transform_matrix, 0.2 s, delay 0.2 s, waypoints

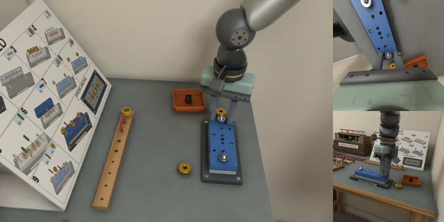R 464 -236 54, 0 0 -100, 97 -26 0, 30. Base. Camera 546 321 532, 7 -76 -64, -100 -9 0
matrix: 0.260 0.966 0.003 0.464 0.966 -0.260 0.000 -0.236 0.000 0.003 -1.000 0.054; gripper: 0.030
base: 0.000 0.000 0.000

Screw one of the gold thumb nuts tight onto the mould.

matrix: 0.174 0.985 0.002 0.463 0.985 -0.174 0.000 -0.248 0.001 0.002 -1.000 0.078
